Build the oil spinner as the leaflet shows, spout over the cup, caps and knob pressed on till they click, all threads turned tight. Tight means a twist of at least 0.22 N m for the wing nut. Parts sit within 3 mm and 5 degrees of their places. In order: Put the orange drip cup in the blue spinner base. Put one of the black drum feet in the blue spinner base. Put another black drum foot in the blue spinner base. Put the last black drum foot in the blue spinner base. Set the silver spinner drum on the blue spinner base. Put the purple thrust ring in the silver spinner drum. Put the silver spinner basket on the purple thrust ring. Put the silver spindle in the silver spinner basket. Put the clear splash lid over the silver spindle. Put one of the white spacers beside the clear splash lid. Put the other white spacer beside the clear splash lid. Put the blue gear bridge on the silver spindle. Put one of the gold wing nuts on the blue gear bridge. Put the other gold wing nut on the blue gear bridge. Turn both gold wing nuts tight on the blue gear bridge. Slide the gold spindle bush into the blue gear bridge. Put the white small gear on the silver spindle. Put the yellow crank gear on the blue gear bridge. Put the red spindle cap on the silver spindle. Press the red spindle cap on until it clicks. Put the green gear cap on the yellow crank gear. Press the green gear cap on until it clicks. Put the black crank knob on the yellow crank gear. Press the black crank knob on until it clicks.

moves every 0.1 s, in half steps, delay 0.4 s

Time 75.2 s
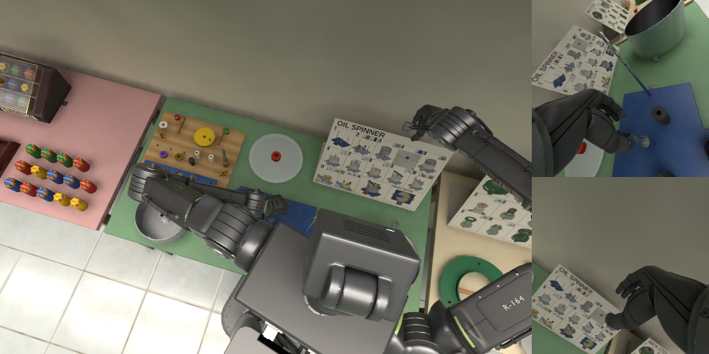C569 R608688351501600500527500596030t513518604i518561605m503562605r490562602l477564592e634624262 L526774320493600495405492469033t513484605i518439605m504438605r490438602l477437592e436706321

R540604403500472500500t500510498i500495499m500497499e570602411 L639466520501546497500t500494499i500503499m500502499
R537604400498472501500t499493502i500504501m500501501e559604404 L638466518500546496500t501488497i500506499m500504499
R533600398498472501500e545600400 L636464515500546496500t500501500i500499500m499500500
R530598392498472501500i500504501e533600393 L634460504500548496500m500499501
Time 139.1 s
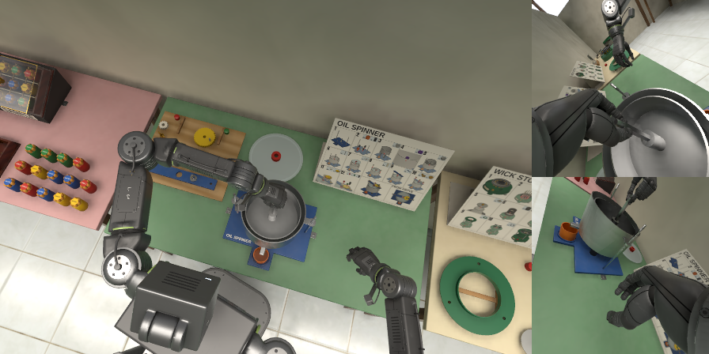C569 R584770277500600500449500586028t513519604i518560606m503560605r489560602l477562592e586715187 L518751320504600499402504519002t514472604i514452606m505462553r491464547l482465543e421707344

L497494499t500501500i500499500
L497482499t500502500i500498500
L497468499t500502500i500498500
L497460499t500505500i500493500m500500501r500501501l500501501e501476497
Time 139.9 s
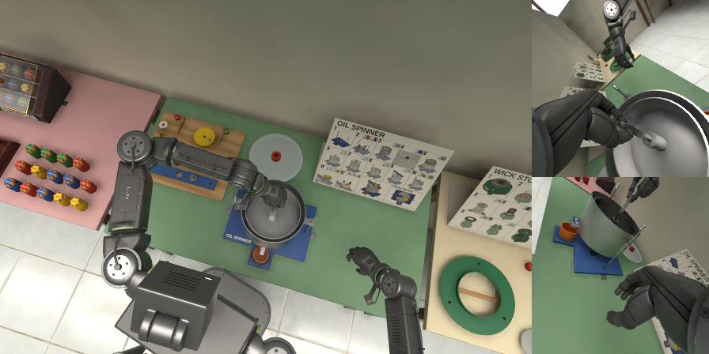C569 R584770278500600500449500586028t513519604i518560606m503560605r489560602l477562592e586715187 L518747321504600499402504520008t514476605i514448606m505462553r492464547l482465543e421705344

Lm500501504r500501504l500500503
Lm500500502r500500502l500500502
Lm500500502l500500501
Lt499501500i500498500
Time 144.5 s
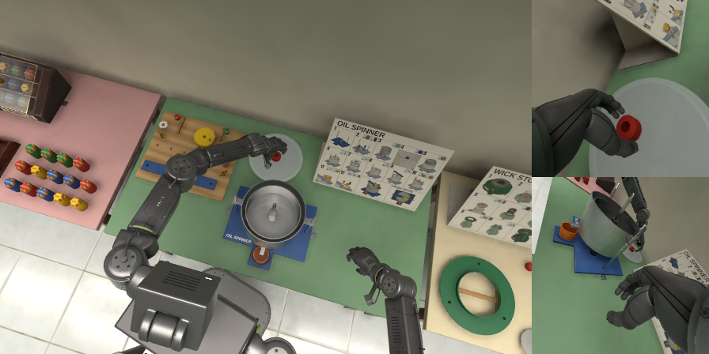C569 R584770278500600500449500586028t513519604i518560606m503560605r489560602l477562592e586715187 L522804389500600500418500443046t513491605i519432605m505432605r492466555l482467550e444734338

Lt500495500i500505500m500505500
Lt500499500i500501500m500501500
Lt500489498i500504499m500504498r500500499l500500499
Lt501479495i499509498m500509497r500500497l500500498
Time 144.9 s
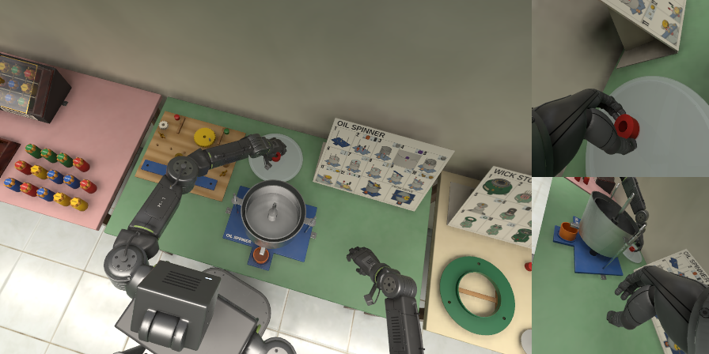C569 R584770278500600500449500586028t513519604i518560606m503560605r489560602l477562592e586715187 L522805389500600500418500443037t513487605i520438605m505438605r492466555l482467550e444735338

L496488497t502472492i499513496m500513495
L497468499l501500498
L497436499t502473492i498515496m499515495r500500498l501500498e483460514
L497404499r500500498e477440520
L496376497r500500498l500500498
L496362497
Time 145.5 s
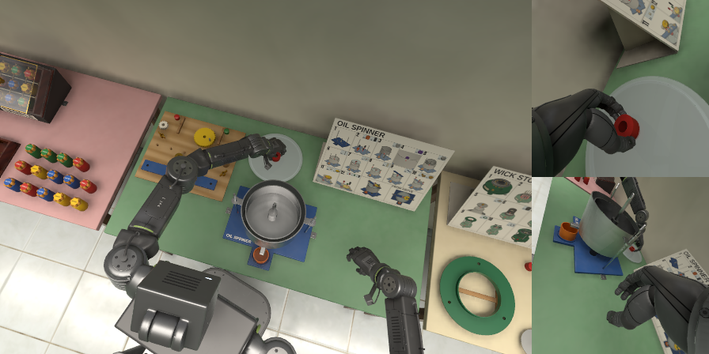C569 R584770278500600500449500586028t513519604i518560606m503560605r489560602l477562592e586715187 L522804389500600500418500443032t513484604i520440605m506439605r492466553l482467548e444734338

L495356491r500500498l500500498
L496354484
Re504500503 L495356471e471422509
L494360455r500499498l500499498
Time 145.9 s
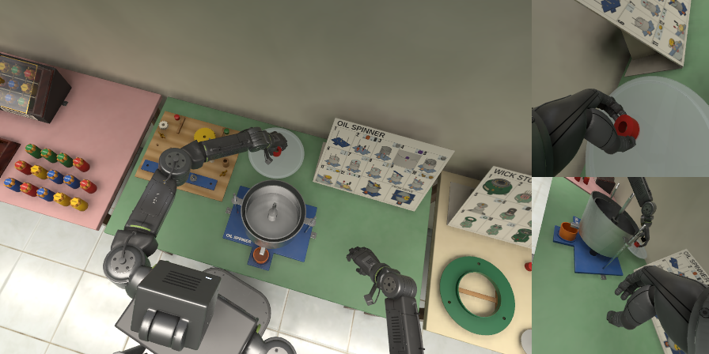C569 R584770278500600500449500586028t513519604i518560606m503560605r489560602l477562592e586715186 L522788390500600500418500443032t513485605i519441605m505440605r492466551l482467546e439724342

L493368438
L493378420
L493386408
L491394400r499499499l500499499e471436493
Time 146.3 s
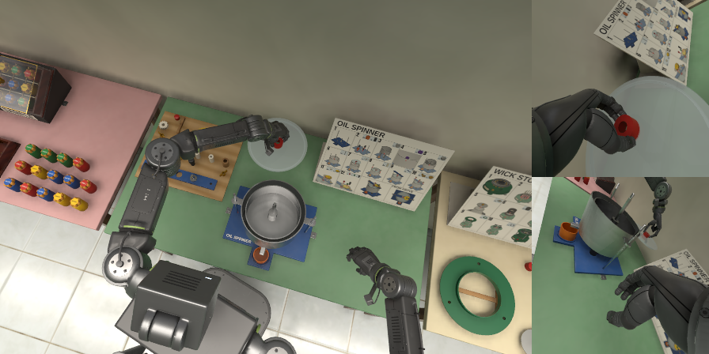C569 R584770278500600500449500586028t513519604i518560606m503560605r489560602l477562592e586715187 L522768387500600500418500443032t513485605i519441605m505440605r492466549l482467545e435715343

L491402391e475440491
L489410385e478442489
L489422376e484446488
L489436372e491450487
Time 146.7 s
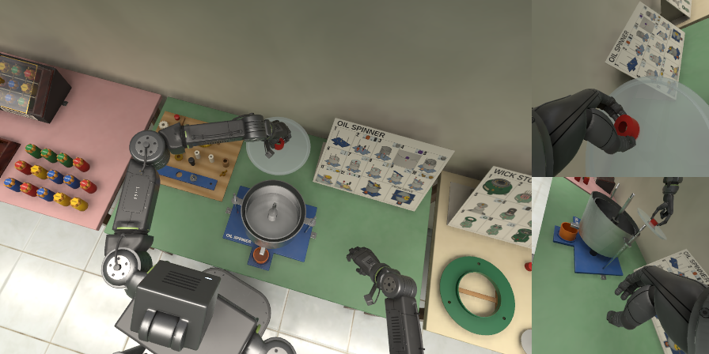C569 R584770278500600500449500586028t513519604i518560606m503560605r489560602l477562592e586715187 L521749375500600500418500443032t513485605i519441605m505440605r492465548l482466543e429704344

L490452364e498456488
L489468360e505462488
L489480360e512466489
L490488362e518454483
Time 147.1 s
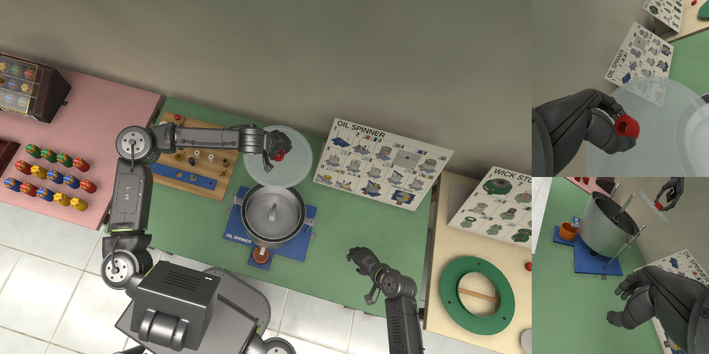C569 R584770278500600500449500586028t513519604i518560606m503560605r489560602l477562592e586715187 L520734354500600500418500443032t513485605i519441605m505440605r491465547l482465543e424692342

L491498380499500498500e521450480
L492510406e521462484
L493526438e519484492
L493538467
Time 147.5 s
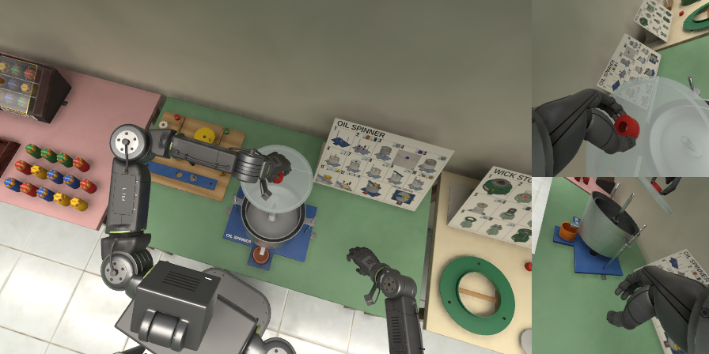C569 R584770278500600500449500586028t513519604i518560606m503560605r489560602l477562592e586715187 L518730333500600500418500443032t513485605i519441605m505440605r491465547l482465543e425686339

L495538487
L495526496
hold
hold
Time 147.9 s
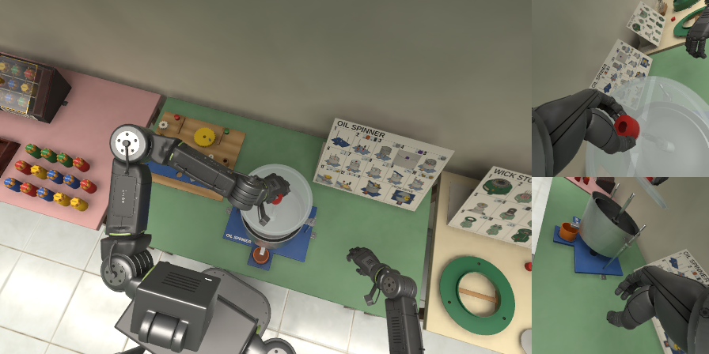C569 R584770277500600500449500586028t513519604i518560606m503560605r489560602l477562592e586715187 L518733321500600500418501443032t513485605i519441605m505440605r491465547l482465543e428682338

hold
Lt501472491r500499500
L497500499
L500508500499500503500
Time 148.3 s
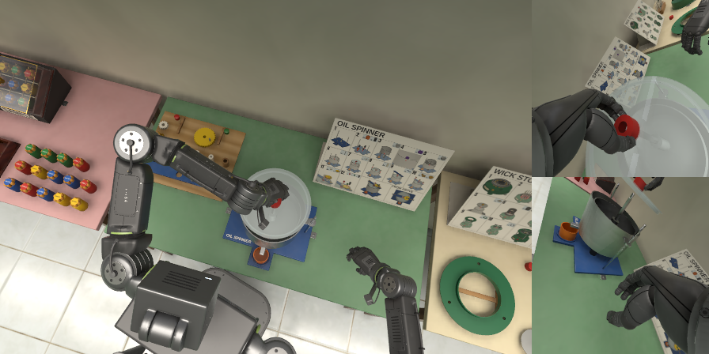C569 R584770278500600500449500586028t513519604i518560606m503560605r489560602l477562592e586715187 L517737320500600500418500443032t513485605i519441605m505440605r491465547l482465543e429683338

L503516501
L503520501
L500522500501500502500
L497530499
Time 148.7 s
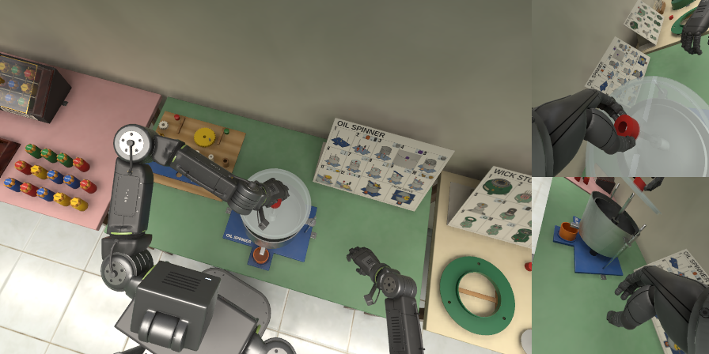C569 R584770278500600500449500586028t513519604i518560606m503560605r489560602l477562592e586715187 L517737320500600500418500443032t513485604i519441605m505440605r491464547l482465543e429683338

L496540497
L496556497
L497568499e515536510
L497576499e515538510
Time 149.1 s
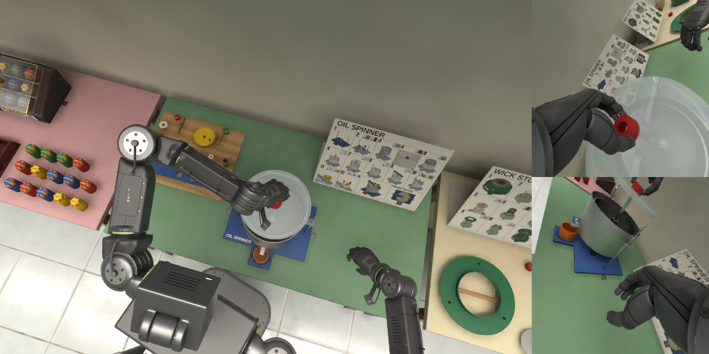C569 R584770278500600500449500586028t513519604i518560606m503560605r489560602l477562592e586715187 L518741321498600500418499443032t513485604i519441605m505440605r491464547l482465543e431685339

L497576499e515540510
L497564499e512536509
L496544497e510528506
L496524497e505516504
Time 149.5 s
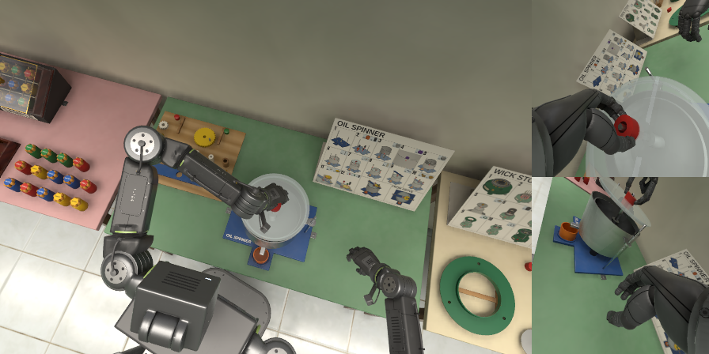C569 R584770277500600500449500586028t513519604i518560606m503560605r489560602l477562592e586715187 L518750321498600500418499443032t513485604i519441605m505440605r491464547l482465543e432689340

Le501506502
L497502499
hold
hold
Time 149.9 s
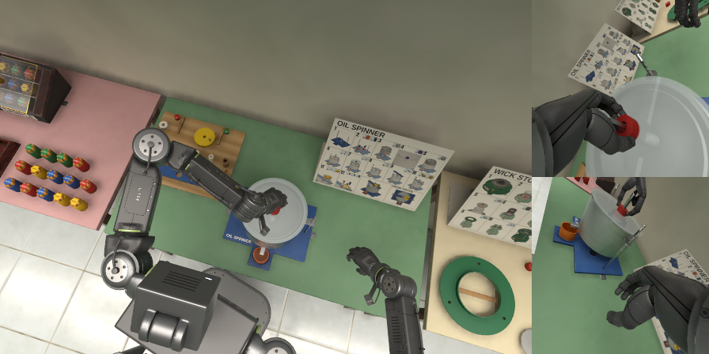C569 R584770278500600500449500586028t513519604i518560606m503560605r489560602l477562592e586715187 L518760321498600500418499443032t513485604i519441605m505440605r491464547l482465543e434695341

hold
Lt500486497i500507498m500507498
Lt500499500i500501500m500501500
L497496499t500501500i500499500m500499500
L497492499t500501500i500498500m500498500
L497474499t500501500i500498500m500498500
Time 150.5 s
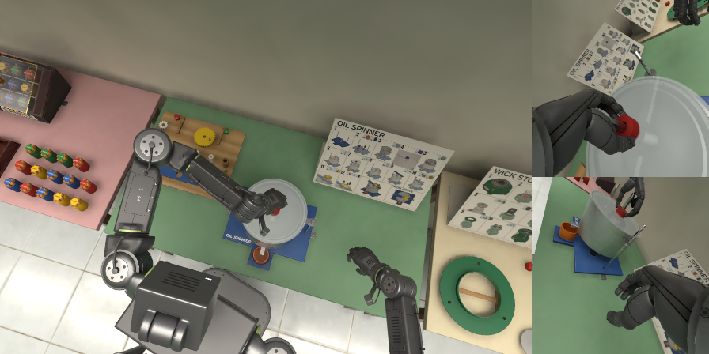C569 R584770278500600500449500586028t513519604i518560606m503560605r489560602l477562592e586715187 L518761321498600500418499443033t512486604i520440605m505440605r491464547l482465543e434695341

L497452499t500502500i500497500m500497500
L496428497500502500500t500507500i500492500m500492500r500501503l500501503
L495414498500504500500i500491500m500492500
L486428508500506500500t500504500r500502506l501502505e470462491
L476454518500508500500m501497500l500500503
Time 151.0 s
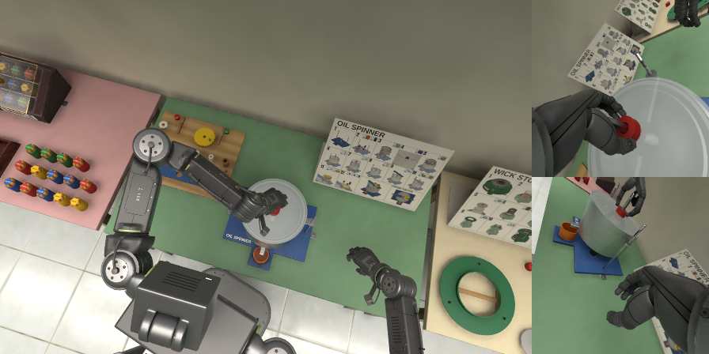C569 R584770278500600500449500586028t513519604i518560606m503560605r489560602l477562592e586715187 L518757321498600500418499443038t512488605i520438605m505437605r491464547l482465543e434694341

L454492537500510500500r500500503l500500503
L434522554500512500500r500500502l500500501
L416542571500516500500r500500502l500500501
L403552581500518500500t500499500e379548500
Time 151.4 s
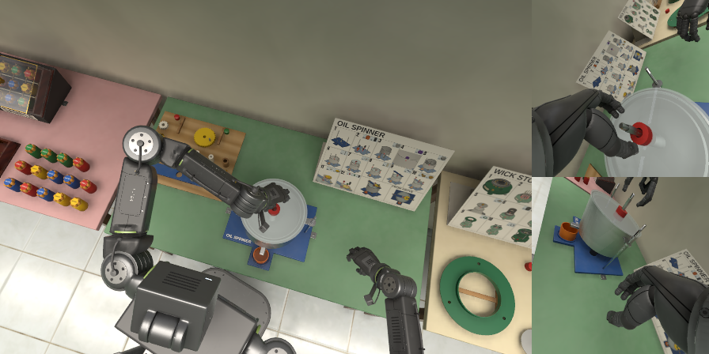C569 R584770277500600500449500586028t513519604i518560606m503560605r489560602l477562592e586715187 L517746322498600500416499445052t512494605i520429605m505429605r491466552l482467547e429688340

L398556585500518500500l500500501e374550491
L396558584500518500500r500500501e380546481
L397560586500518500500e391546475
L397558586500518500500l501500501
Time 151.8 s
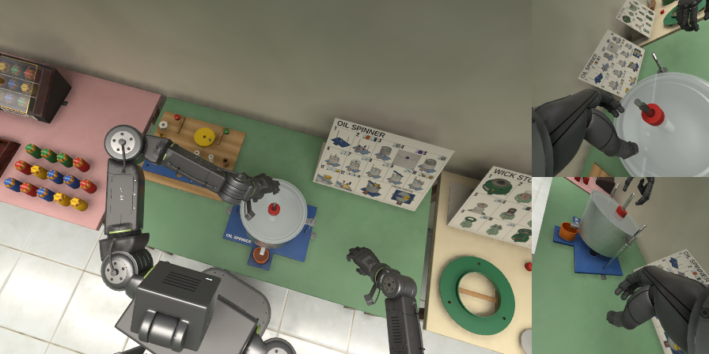C569 R584770278500600500449500586028t513519604i518560606m503560605r489560602l477562592e586715187 L506751332499600500412499452052t512494605i520429605m506429605r492466555l481466549e414693341

L397560586500518500500
L397558586500518500500
L397558586500518500500l500501500
L395558587500518500500
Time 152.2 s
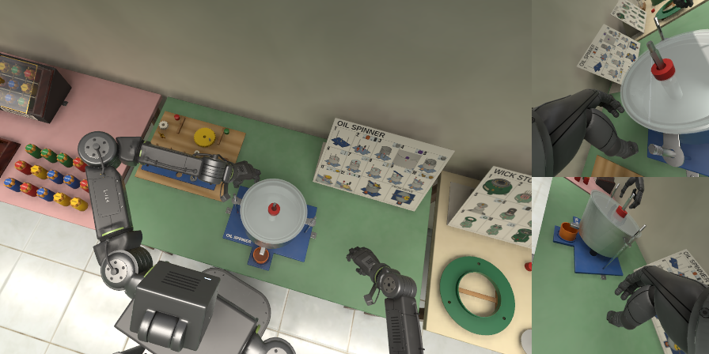C569 R584770277500600500449500586028t513519604i518560606m503560605r489560602l477562592e586715187 L492759344499600500408499460052t512493605i520429605m506428605r492466555l481467549e399699339

L397558586500518500500
L397558586502518499500
L398558588503518501500
L398558588503518501500e490528494
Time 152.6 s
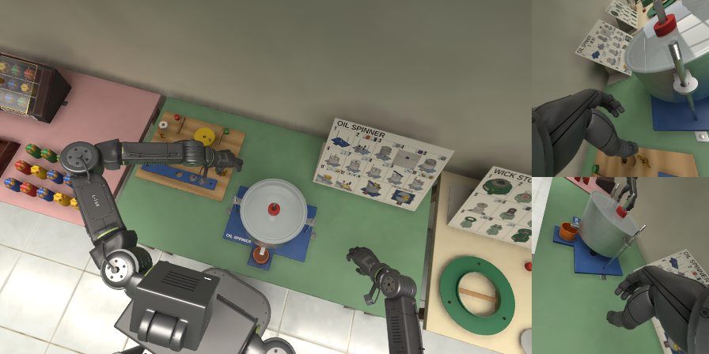C569 R584770278500600500449500586028t513519604i518560606m503560605r489560602l477562592e586715187 L474770360499600499405499470052t512493605i520429605m506428605r492466556l482467550e383707333

L398558585503520501500e500524500
L401556582502520499500
L418554570502518499500
L434552554500514500500
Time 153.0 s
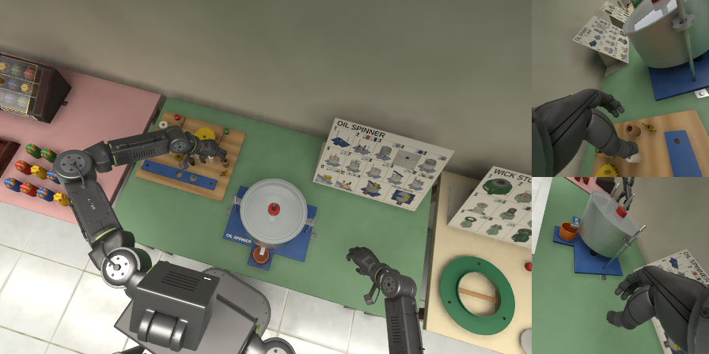C569 R584770278500600500449500586028t513519604i518560606m503560605r489560602l477562592e586715187 L458779374500600499402499480052t512493605i520429605m506428605r492466556l482467550e378713330

L459552534500510500500
L479552516501508502500
L491538505
hold
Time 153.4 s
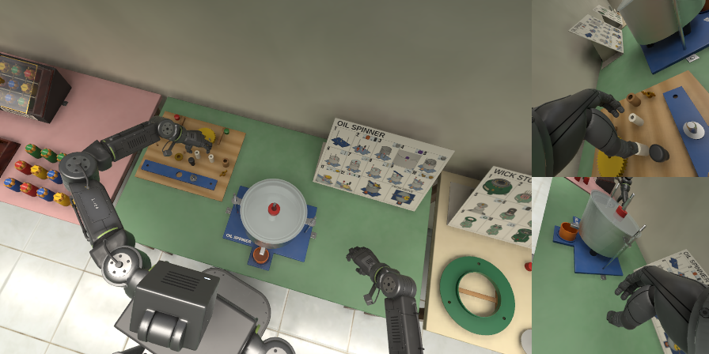C569 R584770278500600500449500586028t513519604i518560606m503560605r489560602l477562592e586715187 L444788386500600499401500489052t512493605i520429605m506428605r492466556l482467550e380717331

L499506498502500499500
hold
hold
hold
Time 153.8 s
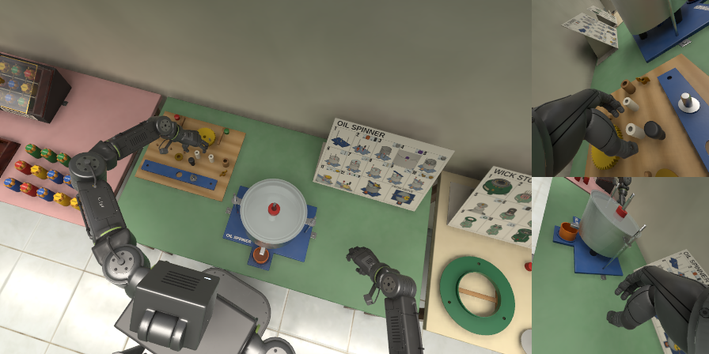C569 R584770278500600500449500586028t513519604i518560606m503560605r489560602l477562592e586715187 L442795389500600499400499493052t512493605i520429605m506428605r492466556l482467550e383721333

L499514498t500495500i500505500m500505500
L499528498
L499534498i500505500m500505500
L499528498t500496500i500505500m500505500
L499518498t500496500i500505500m500505500
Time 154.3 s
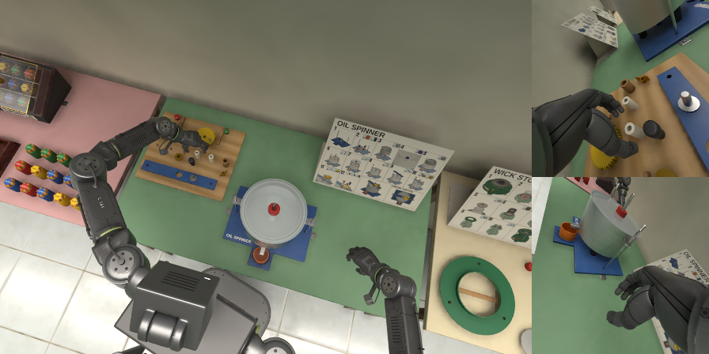C569 R584770278500600500449500586028t513519604i518560606m503560605r489560602l477562592e586715187 L442795388500600500400500492052t512493605i520429605m506428605r492466556l482467550e382721332

Lt500496500i500505500m500505500
Lt500496500i500505500m500505500
Lt500496500i500505500m500505500
Lt500496500i500505500m500505500
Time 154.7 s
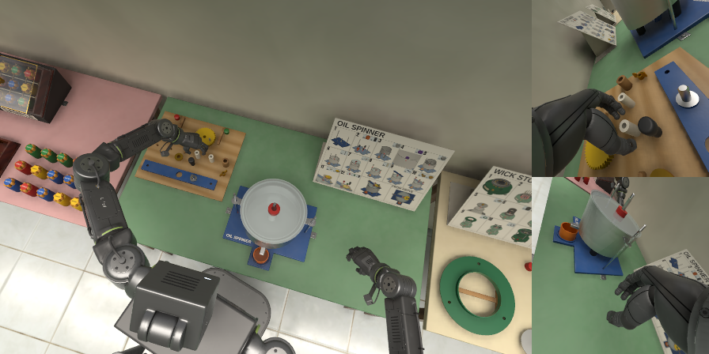C569 R584770278500600500449500586028t513519604i518560606m503560605r489560602l477562592e586715187 L441800389500600500400500492041t513488605i520435605m505434605r492466556l482467550e384723333

Lt500495500i500505500m500506500
Lt500495500i500505500m500506500
Lt500495500i500505500m500506500
Lt500495500i500505500m500506500
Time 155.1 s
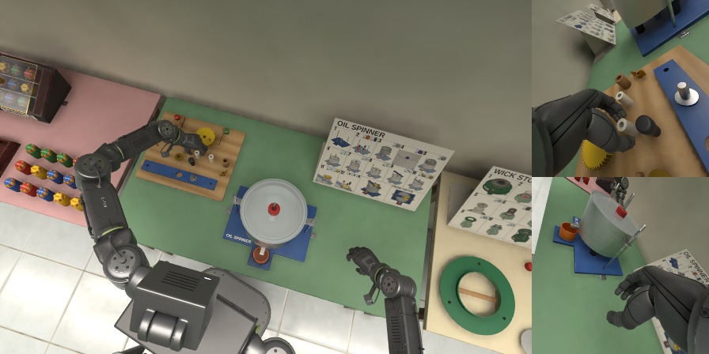C569 R584770278500600500449500586028t513519604i518560606m503560605r489560602l477562592e586715187 L442801389500600500400500492029t513483605i520442605m505441605r492466556l482467550e384724333

Lt500495500i500505500m500506500
Lt500495500i500501500m500500499
Lt500495498i500502499m500503498
Lt501490497i499504498m499505497r500500498l501499498
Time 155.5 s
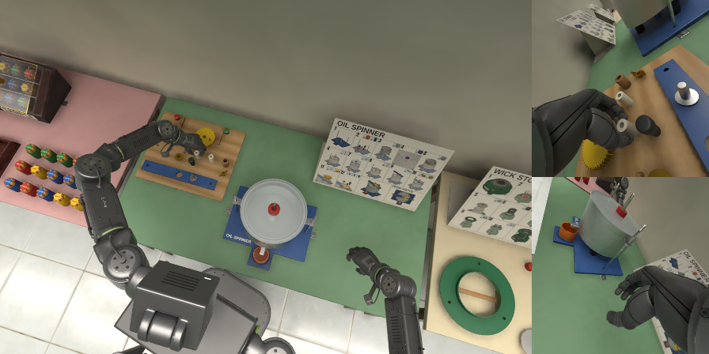C569 R584770278500600500449500586028t513519604i518560606m503560605r489560602l477562592e586715187 L442801389500600500400500492017t513477605i520448605m505448606r492466556l482467550e384724333

Lt501486495i499507497m499509496
Lt501491498i499505499m500506498r500500497
Li499505499m500505498l500500498
L501498497r500500498
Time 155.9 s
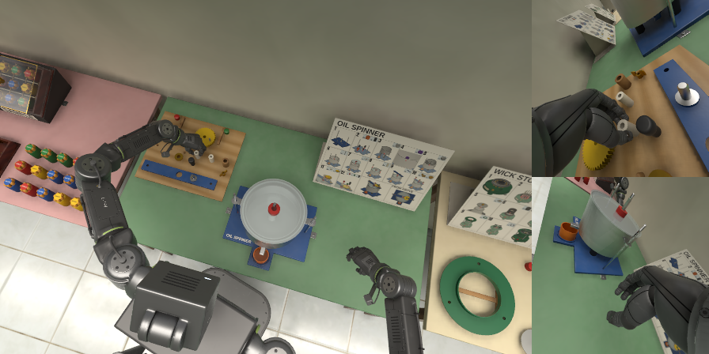C569 R584770278500600500449500586028t513519604i518560606m503560605r489560602l477562592e586715187 L442801389500600500400500492014t513476605i520449606m506449606r492466556l482467550e384724333

Lr500500498l500500498
hold
Lt500491497r500500498l500499498
hold
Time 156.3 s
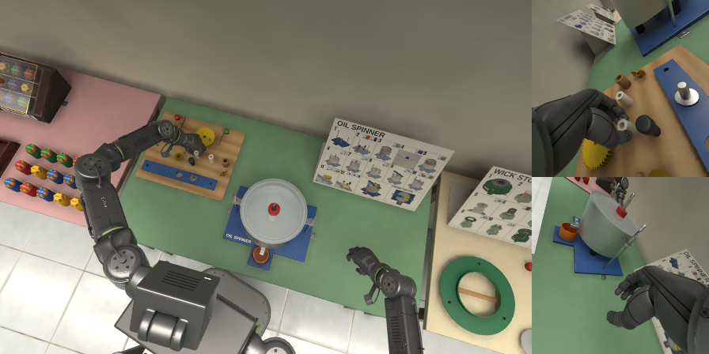C569 R584770278500600500449500586028t513519604i518560606m503560605r489560602l477562592e586715187 L442801389500600500400500492013t513475605i520449606m505450605r492466553l482467547e384724333

Lr500500498l500499498
hold
L499486498r500499498l500499498
L498466496
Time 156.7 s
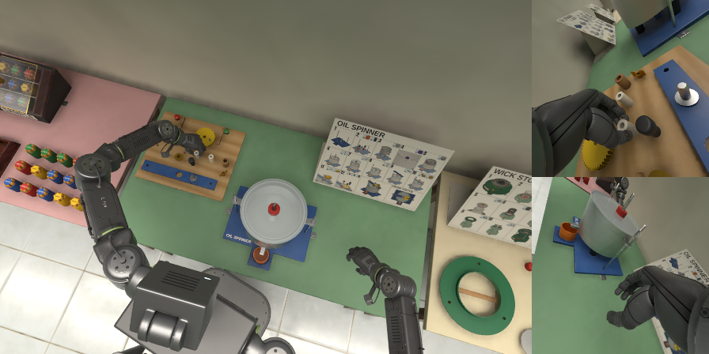C569 R584770278500600500449500586028t513519604i518560606m503560605r489560602l477562592e586715187 L442801388500600500400500492013t513475604i520450606m505450605r492466551l482466545e384724333

L503446494
L514432488e485464494
L532426476t501491498i499505498r500499499
L557422458
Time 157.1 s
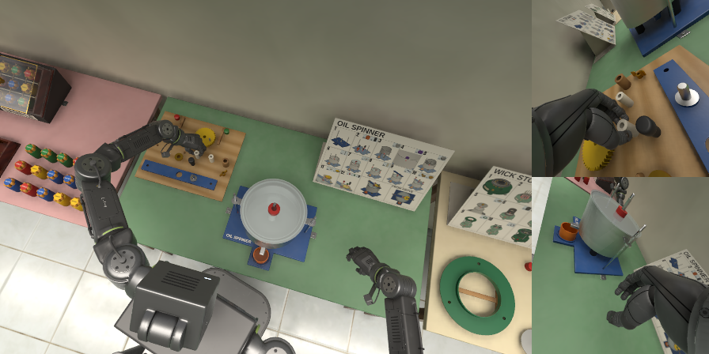C569 R584770278500600500449500586028t513519604i518560606m503560605r489560602l477562592e586715187 L442800388500600500400500492013t512475604i520450606m505450605r492466548l482465543e383723333

L580420442500498500500
L591418434t501489497i499505498m500505498
L598416428t502487496i499506498m500506498
L599416427e516460509
